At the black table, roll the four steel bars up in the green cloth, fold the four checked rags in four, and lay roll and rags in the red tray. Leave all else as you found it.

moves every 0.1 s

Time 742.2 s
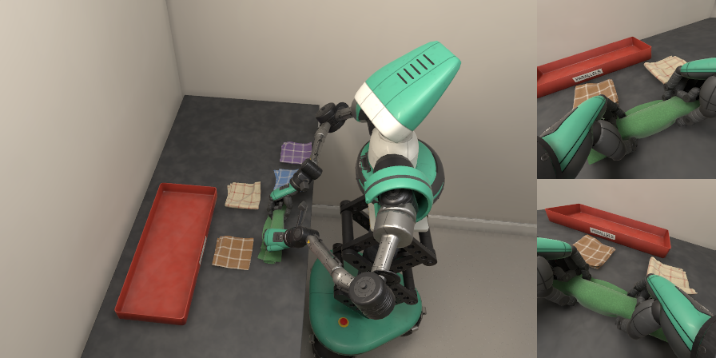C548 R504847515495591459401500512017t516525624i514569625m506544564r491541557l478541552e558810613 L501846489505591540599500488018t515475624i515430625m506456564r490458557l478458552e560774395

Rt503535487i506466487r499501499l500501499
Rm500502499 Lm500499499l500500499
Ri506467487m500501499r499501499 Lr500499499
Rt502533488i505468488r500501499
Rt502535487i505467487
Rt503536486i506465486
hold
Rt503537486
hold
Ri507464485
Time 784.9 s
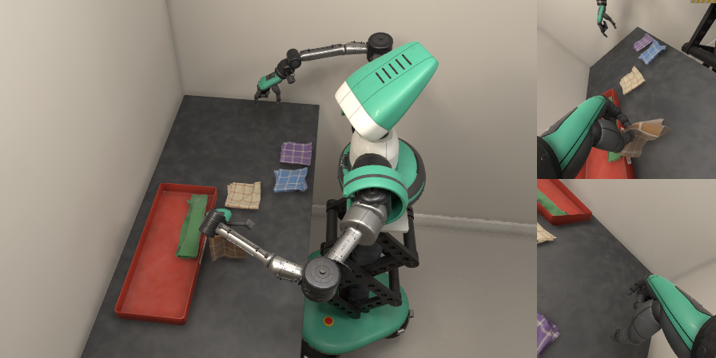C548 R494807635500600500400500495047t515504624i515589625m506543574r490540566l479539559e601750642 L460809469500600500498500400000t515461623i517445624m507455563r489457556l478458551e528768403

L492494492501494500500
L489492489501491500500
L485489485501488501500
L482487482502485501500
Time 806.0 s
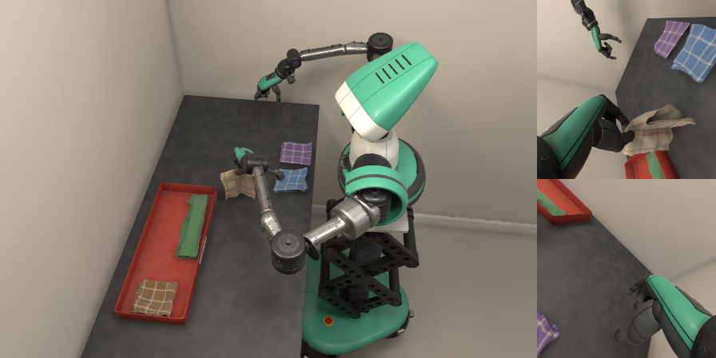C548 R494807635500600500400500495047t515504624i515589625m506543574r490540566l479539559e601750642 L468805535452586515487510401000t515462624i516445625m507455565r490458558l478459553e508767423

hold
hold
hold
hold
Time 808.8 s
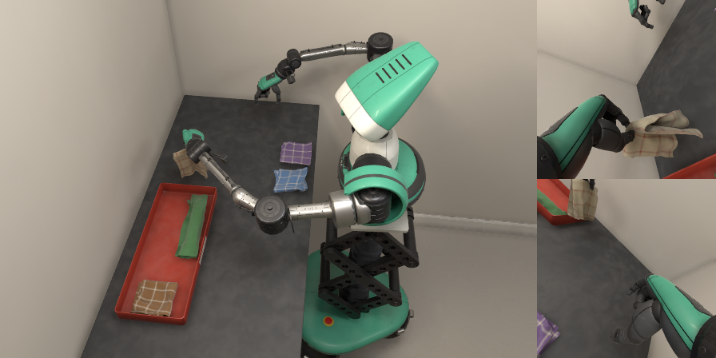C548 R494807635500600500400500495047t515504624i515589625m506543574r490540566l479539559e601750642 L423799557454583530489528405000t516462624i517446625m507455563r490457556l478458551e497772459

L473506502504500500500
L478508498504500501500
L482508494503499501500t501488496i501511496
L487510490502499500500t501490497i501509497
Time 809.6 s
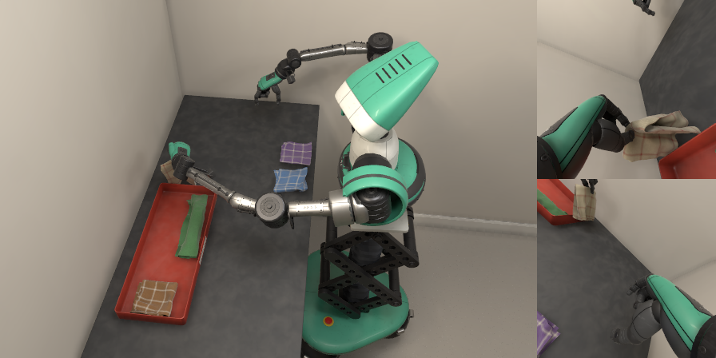C548 R494807635500600500400500495047t515504624i515589625m506543574r490540566l479539559e601750642 L411808549454581535488534407000t515462624i516445625m507455564r490457557l478458551e498777467

L498513480l501501501
L498513480
L498514481
L497514481
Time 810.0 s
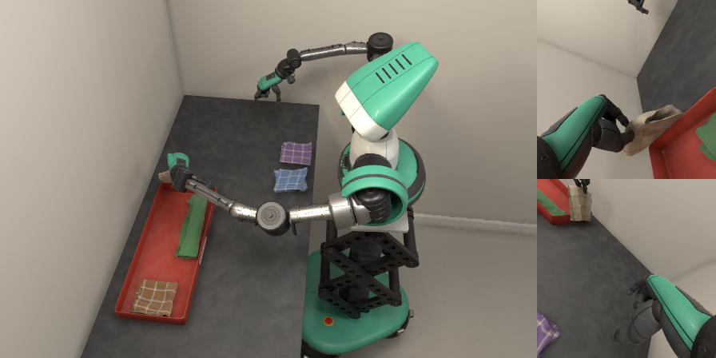C548 R494807635500600500400500495047t515504624i515589625m506543574r490540566l479539559e601750642 L410812543454581535488534407000t515462624i516445625m507455565r490457557l479459552e499781462

L498515481r500501501e502505489
L498516481
L498516482
L499517484
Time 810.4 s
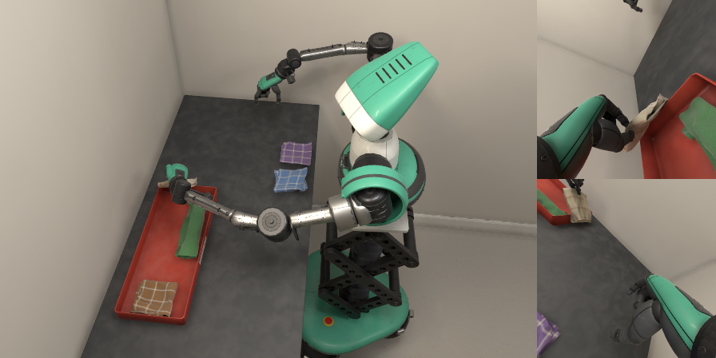C548 R494807635500600500400500495047t515504624i515589625m506543574r490540566l479539559e601750642 L409819535454581535488534407000t515462624i516445625m507455565r490458558l479459552e499783458

L499516484
L498514486
L499511489
L500508493
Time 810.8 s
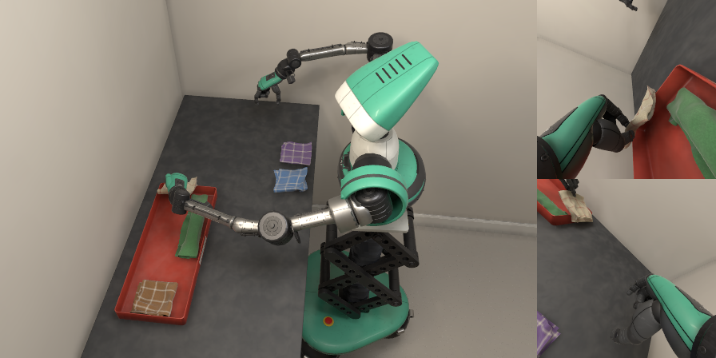C548 R494807635500600500400500495047t515504624i515589625m506543574r490540566l479539559e601750642 L408825529454581535488534407000t515462624i516445625m507455565r490458558l479459552e500786457

L499505495
hold
hold
hold
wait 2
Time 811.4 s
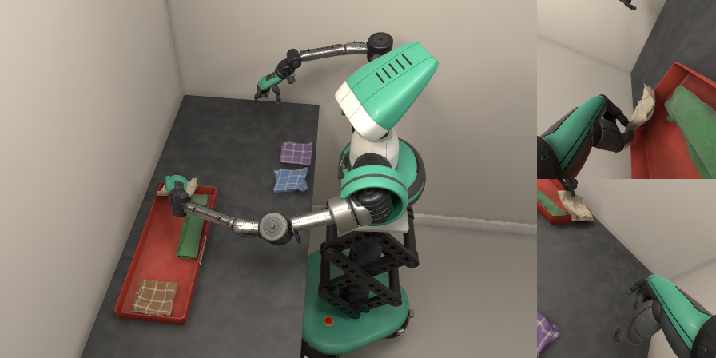C548 R494807635500600500400500495047t515504624i515589625m506543574r490540566l479539559e601750642 L408826529454581535488534407000t515462624i516445625m507455565r490458558l479459552e501787457

hold
L501502499
L500504497
L500509495
L500513494
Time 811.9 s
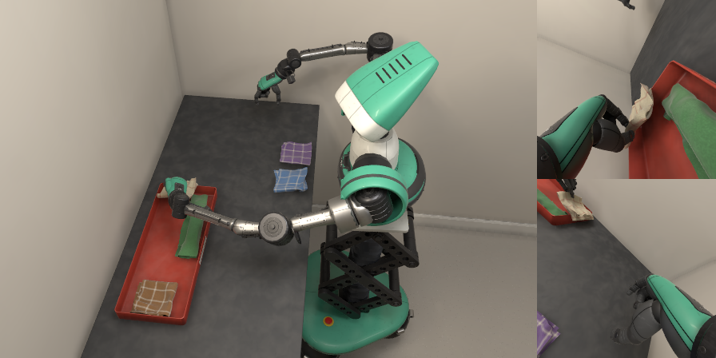C548 R494807635500600500400500495047t515504624i515589625m506543574r490540566l479539559e601750642 L408827528454581535488534407000t515462624i516445625m507455565r490458558l479459552e501787457

L500517492499500500500
L499517491498500500500
L499516490
L499516489498500500500
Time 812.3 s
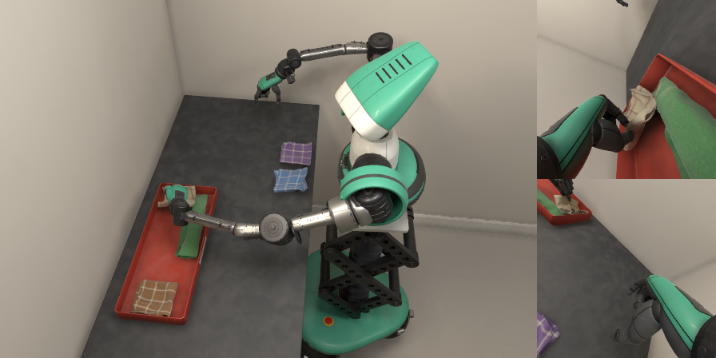C548 R494807635500600500400500495047t515504624i515589625m506543574r490540566l479539559e601750642 L408835524454582534488532406000t515462624i516445625m507455565r490458558l479459552e501789458

L498514488498500500500
L498512488497500500500
L499509487497500501500
L499508487497500501500
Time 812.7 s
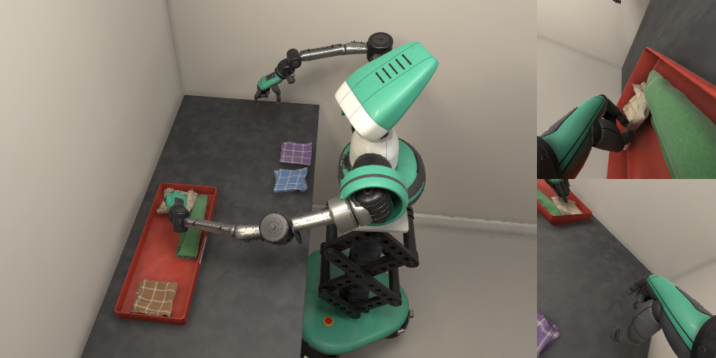C548 R494807635500600500400500495047t515504624i515589625m506543574r490540566l479539559e601750642 L407840519453583531488528405000t515462624i516445625m507455565r490458558l479459552e502789459

L499506487
L499503490498500500500
L499502492
L499501495498500500500
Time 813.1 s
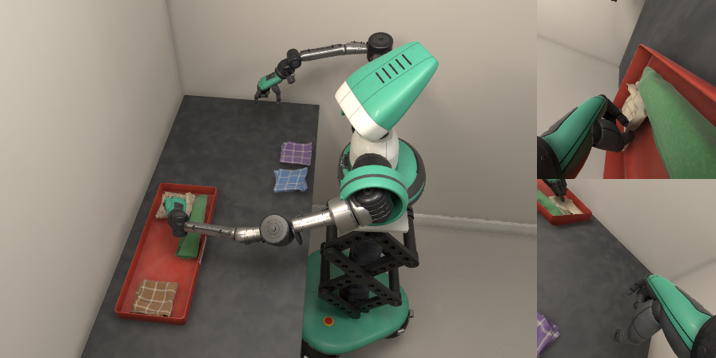C548 R494807635500600500400500495047t515504624i515589625m506543574r490540566l479539559e601750642 L406842515453584529488526404000t515462624i516446625m507455565r490458558l479459552e502790458

hold
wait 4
Lt500492498i501507498m500500501
L500500499t501490497i502510497
L500500498498500500500t500493498i501507498m500500502r500500502l501500502
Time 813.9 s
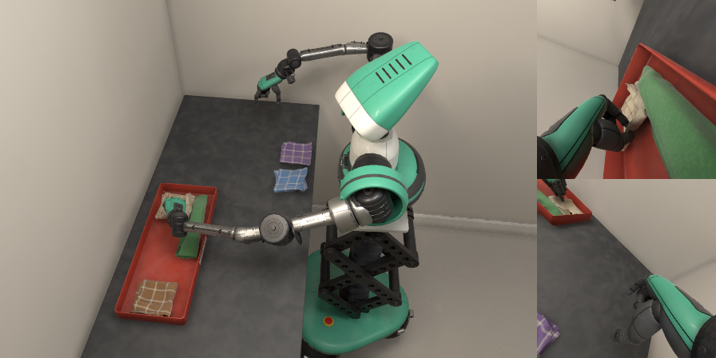C548 R494807635500600500400500495047t515504624i515589625m506543574r490540566l479539559e601750642 L406842514453584528488525404000t515462624i516446625m507455565r490458558l479459552e502789458

L500501498497500501500t500499499i500500499m500502504r500501504l501502503
L500500498497500501500t500505500i499494500m500500504l500501505
L500501497497500500500t500503500i500496500m500502505l500501503
L500500497496500500500t500507501i499492501r500500502
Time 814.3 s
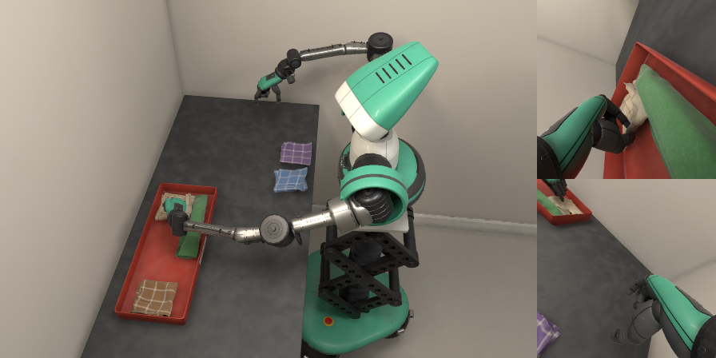C548 R494807635500600500400500495047t515504624i515589625m506543574r490540566l479539559e601750642 L406842513453585525488522403001t515465624i516442625m507456570r490459562l479461557e501789457

L500500498496500500500t500503500i499496500m499501503r500500502l500500502
L500500497496500501500t500506500i499494500r500500502l500500502
L499500497496500501500t500502500i500498500m500499501r500500502l500500502
L500500497496500501500t500505500i500495500m500499501
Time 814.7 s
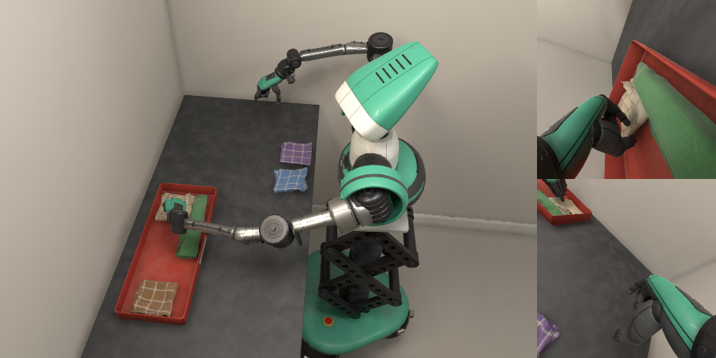C548 R494807635500600500400500495047t515504624i515589625m506543574r490540566l479539559e601750642 L406842512452585520488516402008t515470624i515436625m506457573r490459565l479461559e501788456

L500499497496500500500t500502500i500497500r500501501
L500499496495500500500t500505500i499495500
L499498496495500501500t500502500i499498500
L499496494495500501500t500504500i500496500e498493493
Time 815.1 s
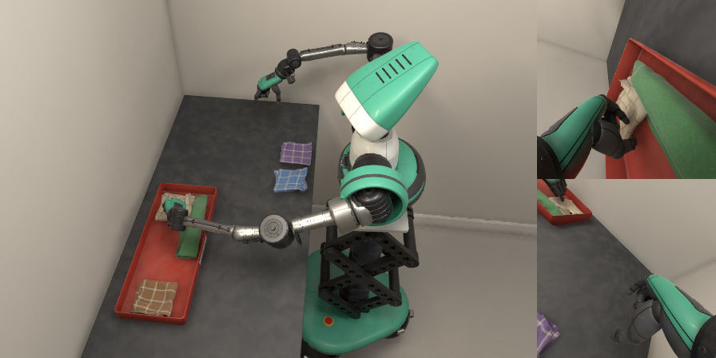C548 R494807635500600500400500495047t515504624i515589625m506543574r490540566l479539559e601750642 L406842511451586514488509401015t515474624i515432625m506456574r490460566l479461560e501787455

L500494493496500501500i500498500
L501490492496500500500t500503500i500497500
L503485493497500500500
L507479496i500499500
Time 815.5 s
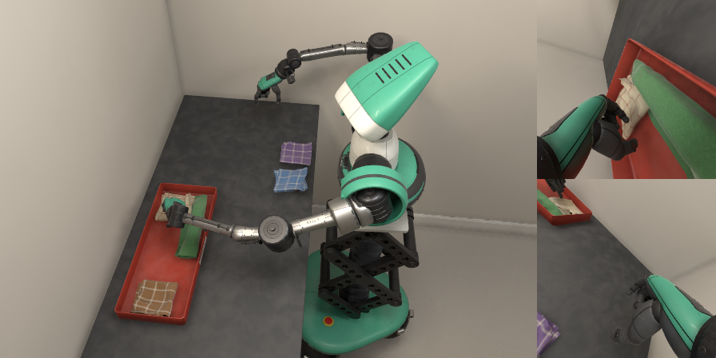C548 R494807635500600500400500495047t515504624i515589625m506543574r490540566l479539559e601750642 L406839508451587510488504401020t515477624i515429625m506456574r490460566l479461560e501785450

L511475498
L513473500
L514472501
L514473501
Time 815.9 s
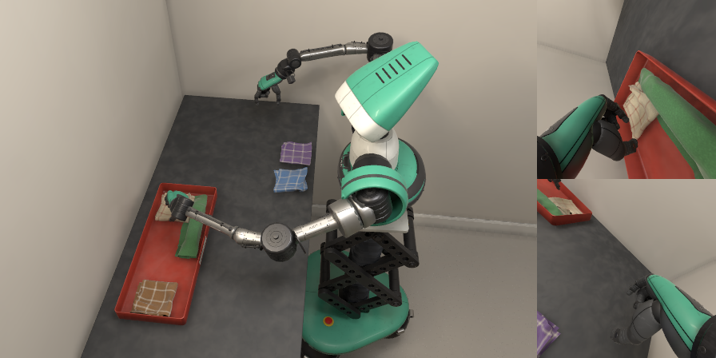C548 R494807635500600500400500495047t515504624i515589625m506543574r490540566l479539559e601750642 L411828507451586509488503401020t515478624i515429625m506456574r490460566l479461560e502782441

L513474501
L510480501e502489487
L507486501e501491492
L504494500
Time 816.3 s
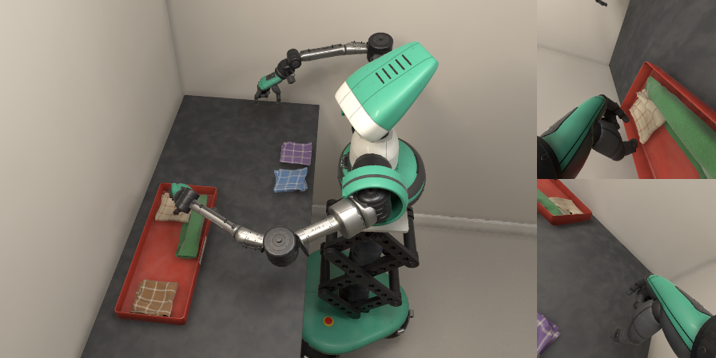C548 R494807635500600500400500495047t515504624i515589625m506543574r490540566l479539559e601750642 L415820508451587509488503401020t515478624i515429625m506456574r490460566l479461560e503778435

hold
hold
hold
hold
L500501504
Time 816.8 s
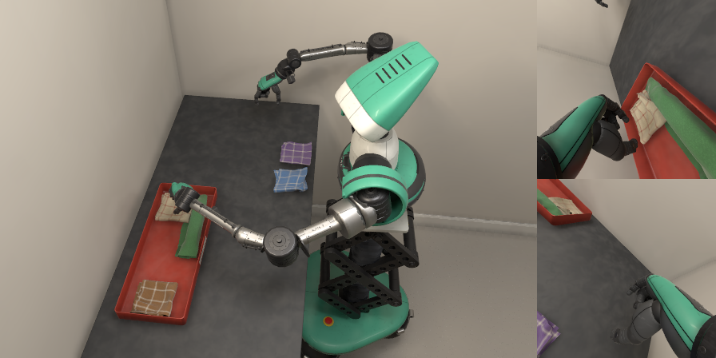C548 R494807635500600500400500495047t515504624i515589625m506543574r490540566l479539559e601750642 L416820508451587509488504401020t515478624i515429625m506456574r490460566l479461560e504778435

L499504510t500498500i499502500
L498508519499500500500t500495499i500504499
L497512526498500499500t500498500i500502500
L497513531t500497500i500503500
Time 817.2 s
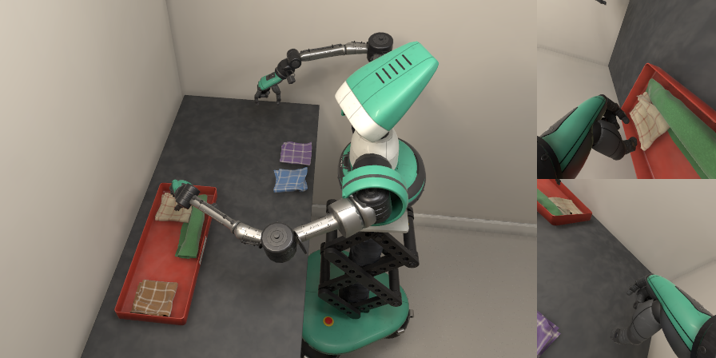C548 R494807635500600500400500495047t515504624i515589625m506543574r490540566l479539559e601750642 L415823514452587508488503401015t515474624i515431625m506457574r490460566l479461560e502779440

L497514532499500499500t501491498i501509498m500500498r500499498l500500498
L497515532499500499500t500498500i500503500m500500501r500500501l501500500
L497515531498500499500t500495499i500505499m500500499r499500500l500500499
L498515527t499503501i499497501m500500501r500500501l500500501
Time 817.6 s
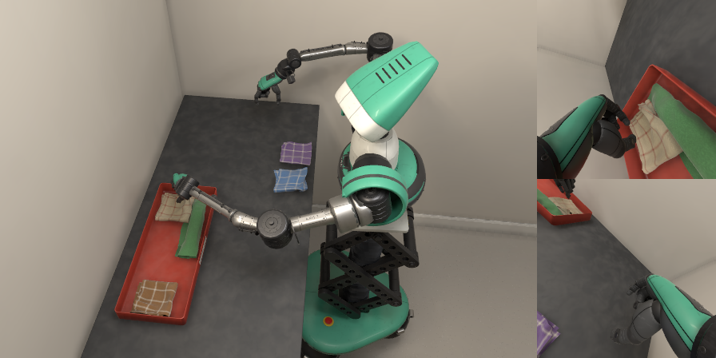C548 R494807635500600500400500495047t515504624i515589625m506543574r490540566l479539559e601750642 L414829527453588507488501401008t515470623i516436625m506457574r490460566l479461559e499780454

L498515521t500498500i500503500
L499517512t501491498i501509498m500500498r500499498l500500498
L500517505t500502501i500499501m500500501r500500501l500500501
L502518500i499495501r500500501l500500501
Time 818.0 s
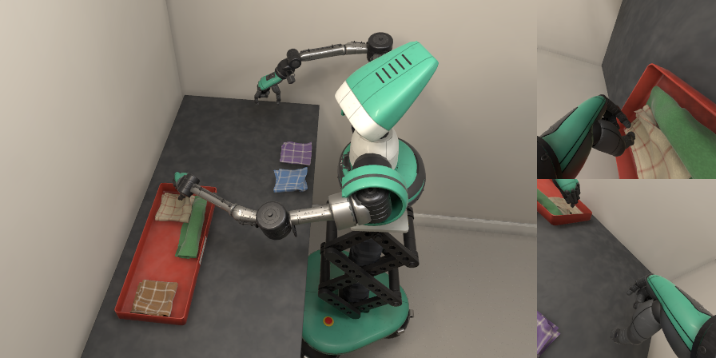C548 R494807635500600500400500495047t515504624i515589625m506543574r490540566l479539559e601750642 L413835533453588506488500401001t516465623i516441624m506457573r490460565l478461558e499783461

L504516499
L506512499
L508508499e501502490
L510505498
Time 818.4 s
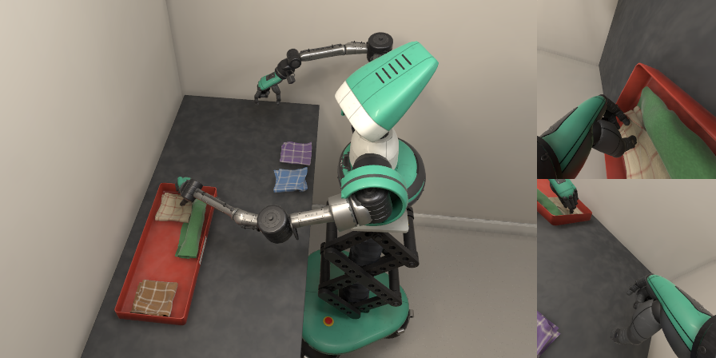C548 R494807635500600500400500495047t515504624i515589625m506543574r490540566l479539559e601750642 L415841532453588506488500401011t515472625i515435625m506457575r490460566l478461560e500785459

L510502499
L511503498
L510503499
L509503499
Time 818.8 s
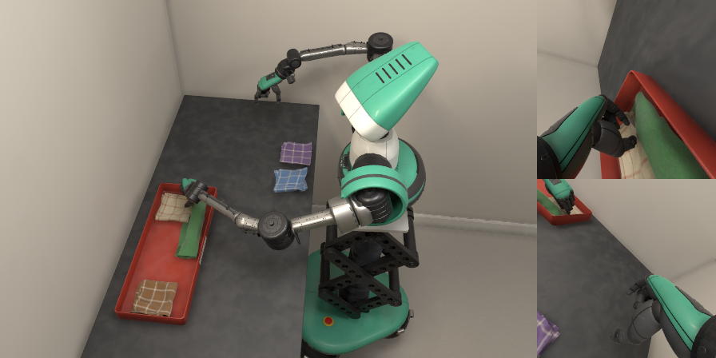C548 R494807635500600500400500495047t515504624i515589625m506543574r490540566l479539559e601750642 L419842532453588506488500401011t515472625i515435625m506457575r490460566l478461560e501786454

L509502499
L507502499
L505501499
hold
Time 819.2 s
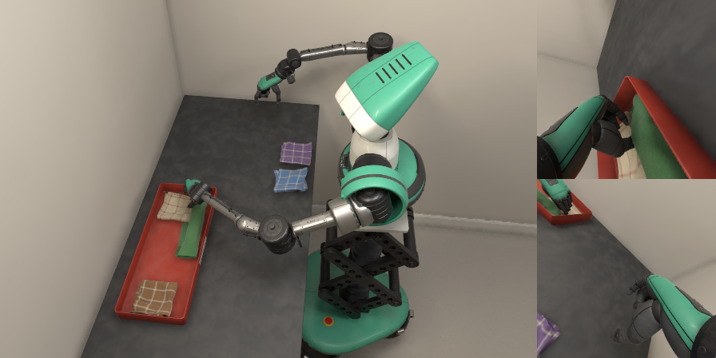C548 R494807635500600500400500495047t515504624i515589625m506543574r490540566l479539559e601750642 L422843532453588506488500401011t515472625i515435625m506457575r490460566l478461560e501786451

hold
hold
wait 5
Lt501500499
hold
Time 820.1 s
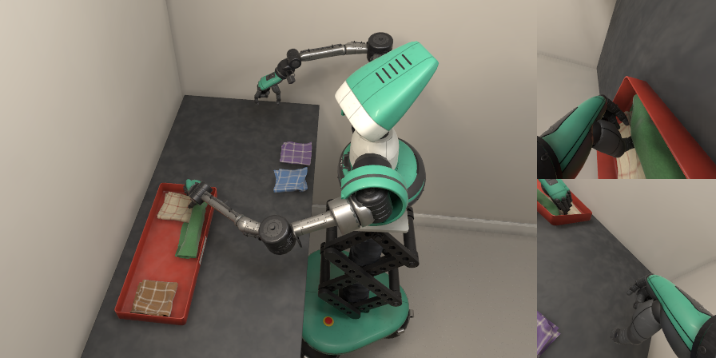C548 R494807635500600500400500495047t515504624i515589625m506543574r490540566l479539559e601750642 L422843531453588506488500401011t515472624i515435625m506457575r490460566l478461560e501786451

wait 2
Lt500502500
Lt500497500i501504499m500500499r500500499l501500499
Lt500493499i501509498m500500497r500500497l501500497
Lt501491498i502509497
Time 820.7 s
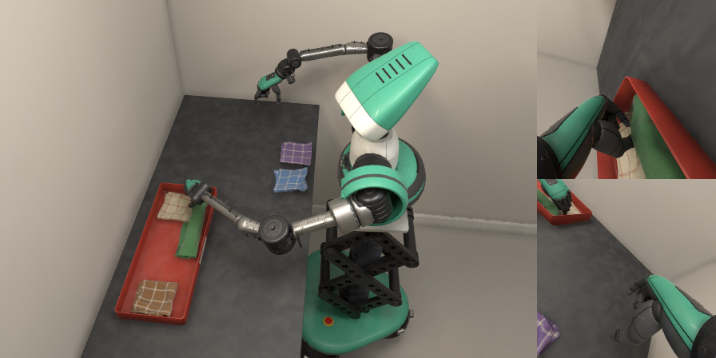C548 R494807635500600500400500495047t515504624i515589625m506543574r490540566l479539559e601750642 L422843531453588506488500401004t515468623i516441624m506457573r490460564l479461558e501786451

Lt501494499i501505499m500500497r500500497l501500497
Lt500498500i500501500m500500497r500500497
Lt500502501i499498501m500500497r500500497l500500498
Lm500500497r500500497l500499498
Lr499499499
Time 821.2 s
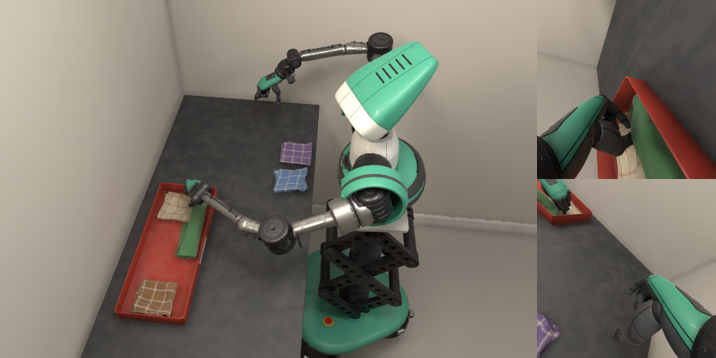C548 R494807635500600500400500495047t515504624i515589625m506543574r490540566l479539559e601750642 L422843531453588506488500401001t515466623i516442624m507456568r490460560l479460554e501786451

Lt500502501i500498501l500499500
Lm500500501r500499502l500500502
Lm500500502r500500502
Lm500500503r500500502l500501502
Lr500500502l500501502
Lt500501500m500500502
L500498500m500500502r500500502
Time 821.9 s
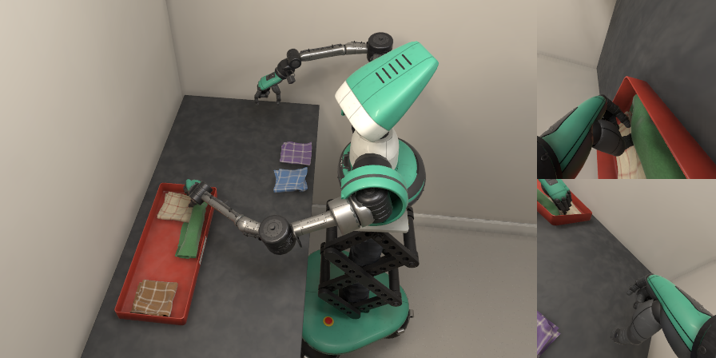C548 R494807635500600500400500495047t515504624i515589625m506543574r490540566l479539559e601750642 L422843531453588506488500401004t515468624i516441625m507457571r490459563l478461557e501786451

L500496500l501500501
L499493500
L499490500i499499500
L499485500
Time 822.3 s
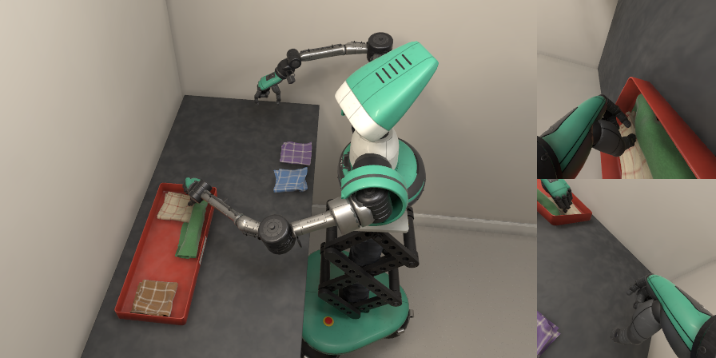C548 R494807635500600500400500495047t515504624i515589625m506543574r490540566l479539559e601750642 L422840532453588506488500401005t515468624i516440625m507457572r490459565l479461558e501786451

L499482500t500503501i499494501m500500502r500501501l500500501
L500478501t500504501
L502476501t500503500r500500501l500500501e497486494
L505473501t500502500i500498500
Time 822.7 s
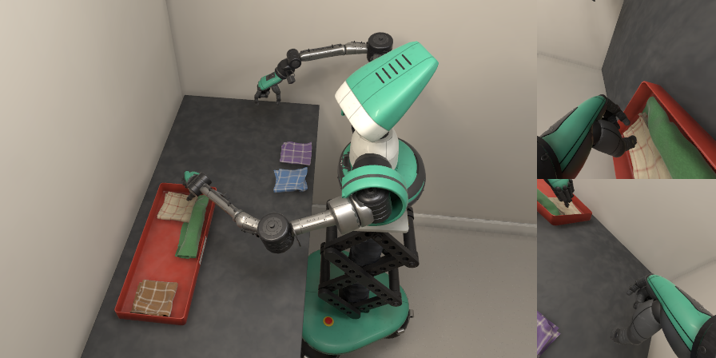C548 R494807635500600500400500495047t515504624i515589625m506543574r490540566l479539559e601750642 L422831532453588506488500401011t515472625i515435626m507457574r490460566l479461559e500782449

L508472501500500501500
L515473503500500501500t500502500i500498500
L522476504500499501500
L532482507501499501500t501502500i500498500
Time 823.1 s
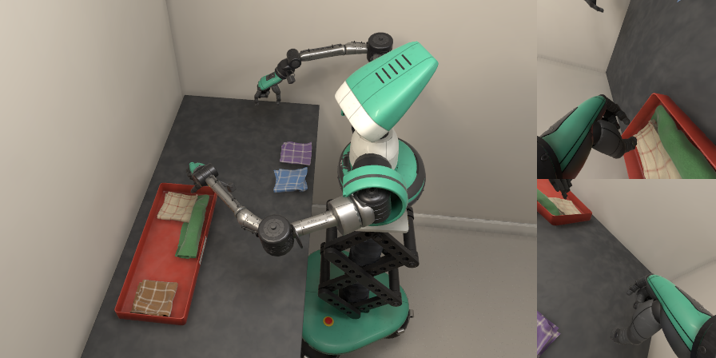C548 R494807635500600500400500495047t515504624i515589625m506543574r490540566l479539559e601750642 L429821533452587506489500401014t515474625i515433626m507457574r490460566l479461559e500777444

L540487509501499501500i500498500
L547492511501499501500t500502500
L552494512502499501500i500498500e506494481
L556497512502499501500
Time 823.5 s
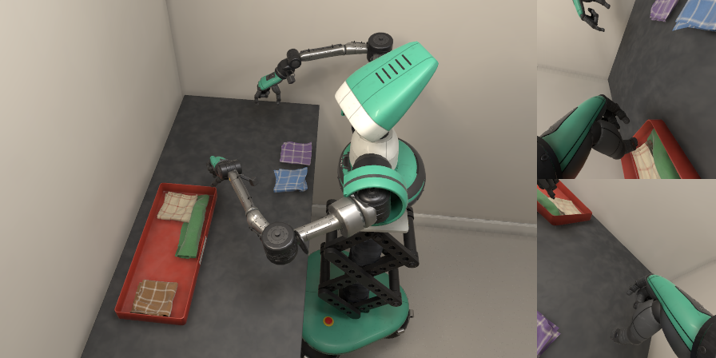C548 R494807635500600500400500495047t515504624i515589625m506543574r490540566l479539559e601750642 L448818537450586507490502401017t515475625i515431626m507457574r490460566l479461559e503775435

L556498512502499501500t500502500i500498500
L556502512501498501500t500501500
L555505512501498501500t500501500
L555508511501498501500
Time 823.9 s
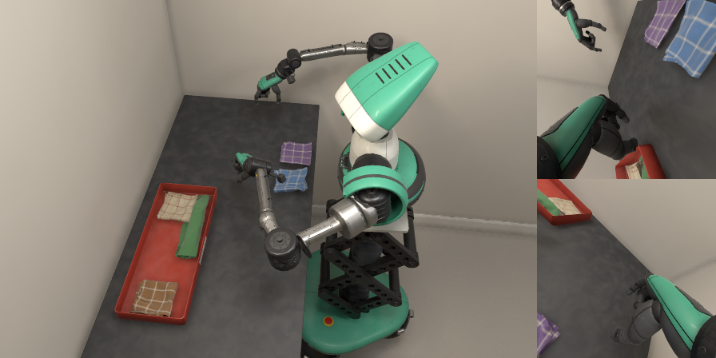C548 R494807635500600500400500495047t515504624i515589625m506543574r490540566l479539559e601750642 L470819542447585507492504400019t515477625i515429626m507457574r490460566l479461559e505776432

L555509511502498501500
L556511511
L556512511501499501500t500501500e501518511
L554512510501498501500e500519515
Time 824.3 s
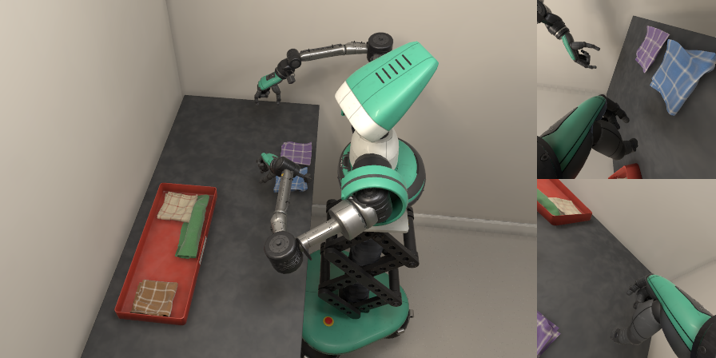C548 R494807635500600500400500495047t515504624i515589625m506543574r490540566l479539559e601750642 L492824546446584508494506400019t515477625i515429626m507457574r490460566l479461559e505784434

L551513509501498502500e501521518
L545516508501498501500
L538516507
L530519505500499500500
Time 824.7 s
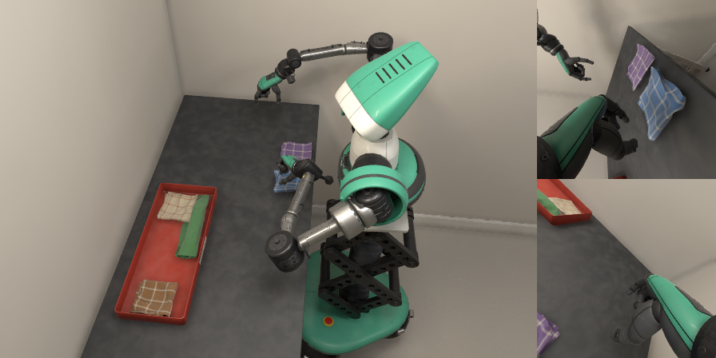C548 R494807635500600500400500495047t515504624i515589625m506543574r490540566l479539559e601750642 L509830549445583508497507400019t515477625i515429626m507457574r490460566l479461559e506793441

L522520503500499501500
L515518502
L511515501
L507511500
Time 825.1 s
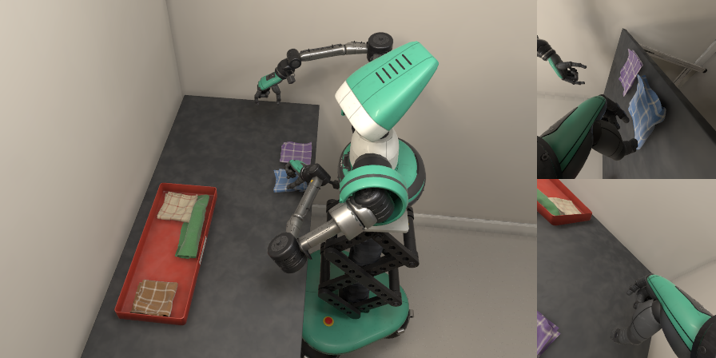C548 R494807635500600500400500495047t515504624i515589625m506543574r490540566l479539559e601750642 L515837550444583507498507400019t515477625i515429626m507457574r490460566l479461559e509799444

L504507500
hold
L501501500500499500500
hold
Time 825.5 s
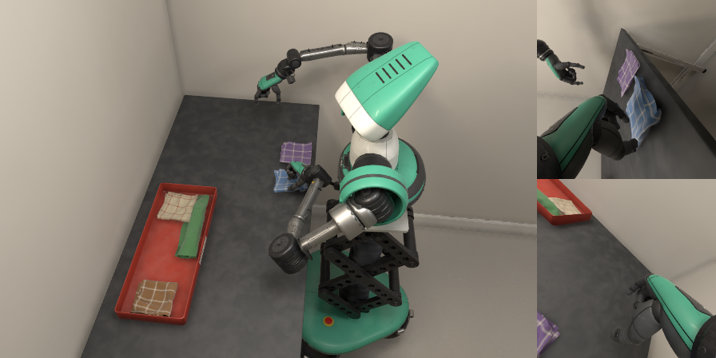C548 R494807635500600500400500495047t515504624i515589625m506543574r490540566l479539559e601750642 L516838550444583507498507400019t515477625i515429626m507457574r490460566l479461559e510800444

hold
hold
L500503499
L501507499
L502511499500499500500
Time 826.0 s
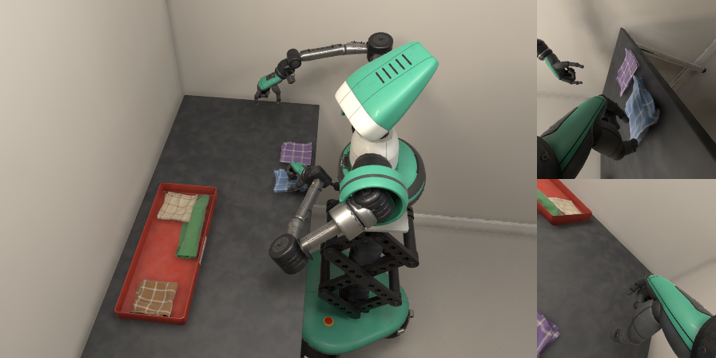C548 R494807635500600500400500495047t515504624i515589625m506543574r490540566l479539559e601750642 L516839550444583507499507400019t515477625i515429626m507457574r490460566l479461559e510801444

L503513499e502504501
L503514499500499500500
L501512499
L501509499
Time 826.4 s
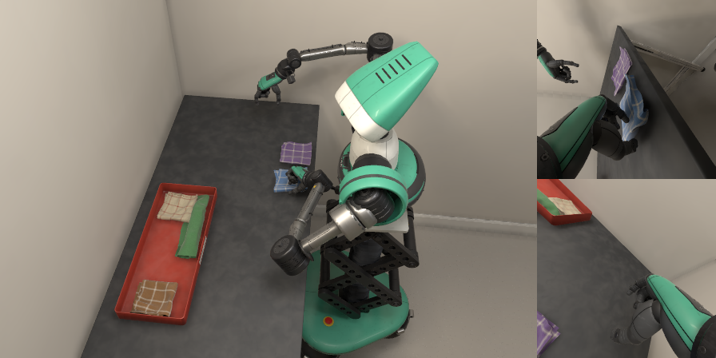C548 R494807635500600500400500495047t515504624i515589625m506543574r490540566l479539559e601750642 L517844550444583506500507400019t515477625i515429626m507457574r490460566l479461559e511803444

L500506499
L500503500
hold
hold
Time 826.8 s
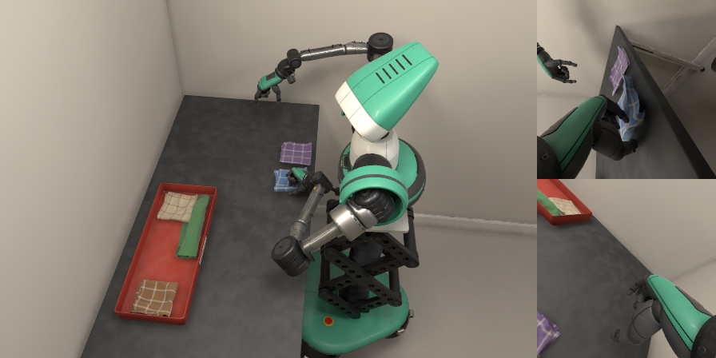C548 R494807635500600500400500495047t515504624i515589625m506543574r490540566l479539559e601750642 L517846550444582506500507400020t514478624i515429626m507457574r490460566l479461559e512803444

Lt502500500
hold
Lt502498500i500501500
hold
Li500502500
Lt501493499i500507499m500500499r500500499l500500499
Lt502487497i501512497m500500497r500500497l500500497
Lt503484496i502515496m500500497l501500497
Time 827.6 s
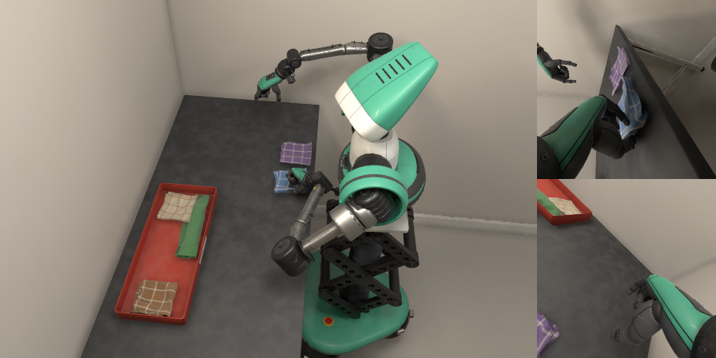C548 R494807635500600500400500495047t515504624i515589625m506543574r490540566l479539559e601750642 L517846550444582506500507400006t515468623i516439624m507457572r490460564l479461557e512803444

Lt501503501i499495501m499500501r500500501l500500501
Lt500510503i498489503l500500502
Lt499509503i498491503
Lt500505502i499497501m500500501r500500501l500500501
Lt501501501i500502500
